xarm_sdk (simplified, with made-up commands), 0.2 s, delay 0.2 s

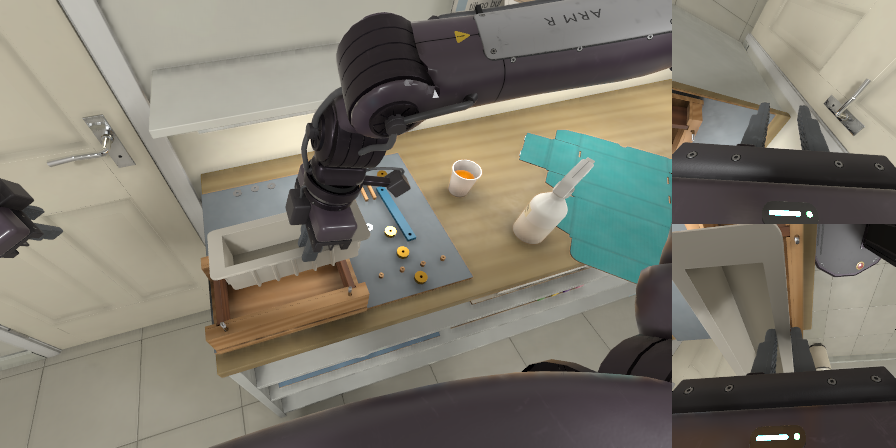R 389 -51 242, 2 28 -96, -100 -1 -2, 16. L 534 330 257, 49 0 -87, 75 50 43, 32. Base. Head -16 54. Camera 127 -19 660, 56 -16 -81, -28 -96 0
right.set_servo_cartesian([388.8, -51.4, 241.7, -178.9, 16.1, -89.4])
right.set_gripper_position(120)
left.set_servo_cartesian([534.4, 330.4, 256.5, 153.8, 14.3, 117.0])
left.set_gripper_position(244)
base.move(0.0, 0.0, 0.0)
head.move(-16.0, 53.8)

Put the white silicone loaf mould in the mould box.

right.set_servo_cartesian([383.6, -26.8, 179.0, -178.6, 15.2, -89.0])
right.set_gripper_position(77)
left.set_servo_cartesian([533.9, 330.8, 256.8, 153.7, 14.3, 117.0])
